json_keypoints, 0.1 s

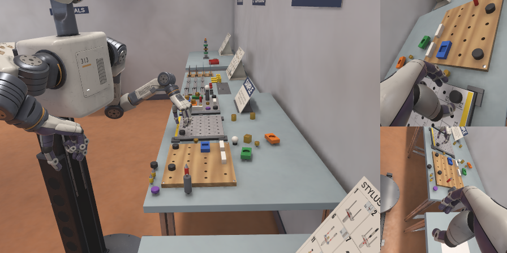R 295 -381 255, 0 1 -100, 26 97 0, 39, tips 15 20 124, 24 74 126, 6 74 125, -10 40 66, -22 39 59. L 324 327 68, 0 0 -100, -88 48 0, 44, tips 15 -18 124, 24 -77 126, 6 -76 125, -10 -40 66, -21 -39 60. Base. Camera 792 -872 589, -31 87 -39, 95 31 -5
{"right": {"points": [294.9, -382.0, 374.5, 287.1, -410.1, 254.4, 302.4, -352.6, 254.7], "thumb": [15.2, 19.6, 124.2], "index": [24.0, 74.1, 125.6], "middle": [6.5, 73.9, 125.0], "ring": [-10.0, 40.2, 66.1], "little": [-21.6, 39.5, 59.4]}, "left": {"points": [323.9, 327.0, 188.1, 296.0, 342.0, 68.1, 351.8, 311.6, 68.1], "thumb": [14.9, -17.6, 124.3], "index": [23.5, -76.6, 125.9], "middle": [5.8, -75.9, 124.9], "ring": [-9.7, -39.8, 66.1], "little": [-21.4, -39.0, 59.5]}, "base": [0.0, 0.0, 0.000]}

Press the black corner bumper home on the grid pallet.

{"right": {"points": [295.0, -381.9, 374.5, 287.2, -410.0, 254.3, 302.5, -352.5, 254.6], "thumb": [15.3, 19.5, 124.2], "index": [23.3, 74.1, 125.7], "middle": [6.6, 74.5, 124.9], "ring": [-10.1, 40.2, 66.2], "little": [-21.4, 39.7, 59.1]}, "left": {"points": [324.8, 327.0, 188.0, 296.3, 342.3, 68.1, 352.3, 311.6, 67.9], "thumb": [15.0, -17.4, 124.3], "index": [23.6, -76.8, 125.6], "middle": [5.8, -76.0, 124.9], "ring": [-9.8, -39.7, 66.2], "little": [-21.1, -38.8, 59.8]}}
